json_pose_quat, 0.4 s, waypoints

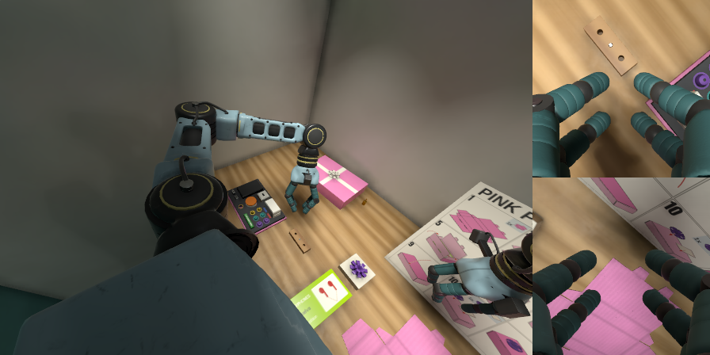R 478 -55 117, 0 0 -100, 65 -76 0, 36, tips 19 -26 131, 19 26 131, -19 26 131, -19 -26 131. L 352 299 92, -33 -37 -87, -76 64 1, 18, tips 19 17 131, 19 -17 131, -19 -17 131, -19 16 131. Base. Head 60 46. Camera 94 71 565, 35 60 -72, 86 -51 0
{"right": {"position": [0.478, -0.055, 0.117], "rotation": [0.001, 0.939, 0.343, 0.001], "gripper": 0.036, "thumb": [0.019, -0.026, 0.131], "index": [0.019, 0.026, 0.131], "middle": [-0.019, 0.026, 0.131], "ring": [-0.019, -0.026, 0.131]}, "left": {"position": [0.352, 0.299, 0.092], "rotation": [0.234, 0.409, -0.876, 0.103], "gripper": 0.018, "thumb": [0.019, 0.017, 0.131], "index": [0.019, -0.017, 0.131], "middle": [-0.019, -0.017, 0.131], "ring": [-0.019, 0.016, 0.131]}, "base": [0.000, 0.000, 0.000], "head": [1.041, 0.804]}

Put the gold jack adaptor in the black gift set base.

{"right": {"position": [0.478, -0.055, 0.116]}, "left": {"position": [0.479, 0.255, 0.091], "rotation": [0.154, 0.622, -0.757, 0.125], "thumb": [0.019, 0.017, 0.132], "index": [0.019, -0.018, 0.132]}, "head": [1.038, 0.804]}
